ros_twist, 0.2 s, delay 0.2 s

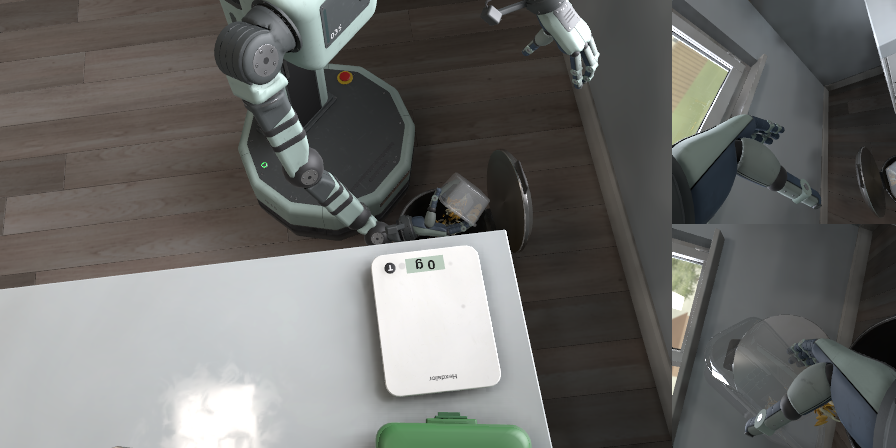R 478 -59 504, 9 85 52, 94 10 -34, 81, tips 13 -13 102, 17 94 100, 3 89 106, -11 93 101. L 547 28 1005, 0 0 -100, -100 0 0, 81, tips 13 10 103, 18 -89 104, 3 -89 105, -11 -90 102. Camera 720 -631 1893, -29 24 -93, 77 63 -8

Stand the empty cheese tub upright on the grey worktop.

right_twist: {linear: {x: 0.004, y: -0.032, z: -0.013}, angular: {x: 0.36, y: 0.23, z: -0.23}}
right_gripper: {position: 0.077}
right_thumb: {thumb_x: 0.000, thumb_y: 0.000, thumb_z: 0.000}
right_index: {index_x: 0.000, index_y: 0.000, index_z: 0.000}
right_middle: {middle_x: 0.000, middle_y: 0.000, middle_z: 0.000}
right_ring: {ring_x: 0.000, ring_y: 0.000, ring_z: 0.000}
left_twist: {linear: {x: 0.000, y: 0.000, z: 0.000}, angular: {x: 0.00, y: 0.00, z: 0.00}}
left_gripper: {position: 0.081}
left_thumb: {thumb_x: 0.000, thumb_y: 0.000, thumb_z: 0.000}
left_index: {index_x: 0.000, index_y: 0.000, index_z: 0.000}
left_middle: {middle_x: 0.000, middle_y: 0.000, middle_z: 0.000}
left_ring: {ring_x: 0.000, ring_y: 0.000, ring_z: 0.000}
